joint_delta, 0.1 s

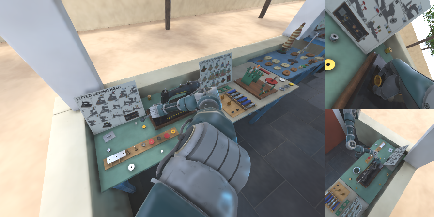R joints 18 65 -55 84 13 -51 74, 440 -505 53, -14 -27 -95, 87 -49 1, 19, tips 15 23 124, 15 70 126, 6 44 67, -10 41 60, -22 40 54. Torso joints 841. Base. Head -57 50. Camera 94 -71 797, 35 -53 -77, -84 -55 0

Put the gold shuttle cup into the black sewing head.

R498489499484492507502485t500505499i500495499m500500500r500500500l500500500 B500500500
